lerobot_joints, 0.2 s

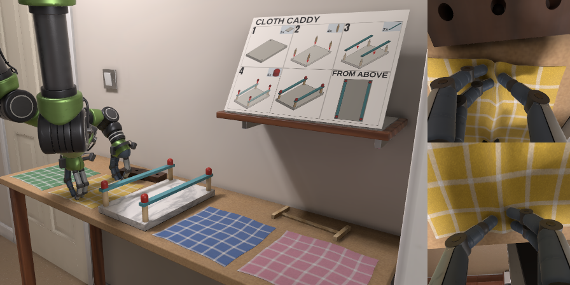R joints -50 2 82 31 -55 128, 330 145 18, 0 0 -100, 0 -100 0, 16, tips 0 -10 146, 12 20 146, -12 25 147. L joints -2 12 69 40 -82 85, 529 138 18, 0 0 -100, 0 -100 0, 9, tips 0 7 146, 12 -25 147, -12 -13 148. Torso joints 769. Base. Camera -351 -948 501, 78 57 -24, 59 -81 1
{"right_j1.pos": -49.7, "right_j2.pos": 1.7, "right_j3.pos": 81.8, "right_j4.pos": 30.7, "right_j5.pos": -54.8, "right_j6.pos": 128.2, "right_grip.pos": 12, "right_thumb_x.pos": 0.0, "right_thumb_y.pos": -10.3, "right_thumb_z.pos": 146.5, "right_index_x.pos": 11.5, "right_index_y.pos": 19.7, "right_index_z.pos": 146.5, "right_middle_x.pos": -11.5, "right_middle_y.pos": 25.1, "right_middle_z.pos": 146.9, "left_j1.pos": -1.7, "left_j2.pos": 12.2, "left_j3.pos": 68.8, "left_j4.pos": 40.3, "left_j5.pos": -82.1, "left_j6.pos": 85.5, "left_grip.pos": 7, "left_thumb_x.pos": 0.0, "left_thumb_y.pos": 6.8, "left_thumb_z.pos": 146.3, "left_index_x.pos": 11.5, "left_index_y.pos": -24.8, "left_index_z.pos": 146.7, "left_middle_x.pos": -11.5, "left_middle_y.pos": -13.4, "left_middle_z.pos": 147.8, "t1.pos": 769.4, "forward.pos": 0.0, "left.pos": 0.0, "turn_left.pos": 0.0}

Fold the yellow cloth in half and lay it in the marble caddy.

{"right_j1.pos": -49.6, "right_j2.pos": 1.6, "right_j3.pos": 81.5, "right_j4.pos": 30.7, "right_j5.pos": -54.8, "right_j6.pos": 128.0, "right_grip.pos": 1, "right_thumb_x.pos": 0.0, "right_thumb_y.pos": -0.3, "right_thumb_z.pos": 141.5, "right_index_x.pos": 11.5, "right_index_y.pos": 11.7, "right_index_z.pos": 144.5, "right_middle_x.pos": -11.5, "right_middle_y.pos": 16.1, "right_middle_z.pos": 144.9, "left_j1.pos": -1.7, "left_j2.pos": 12.3, "left_j3.pos": 68.3, "left_j4.pos": 40.6, "left_j5.pos": -81.9, "left_j6.pos": 85.2, "left_grip.pos": 0, "left_thumb_x.pos": 0.0, "left_thumb_y.pos": 2.2, "left_thumb_z.pos": 145.1, "left_index_x.pos": 11.5, "left_index_y.pos": -21.8, "left_index_z.pos": 145.8, "left_middle_x.pos": -11.5, "left_middle_y.pos": -8.4, "left_middle_z.pos": 145.8, "t1.pos": 769.0, "forward.pos": 0.0, "left.pos": 0.1, "turn_left.pos": 0.0}
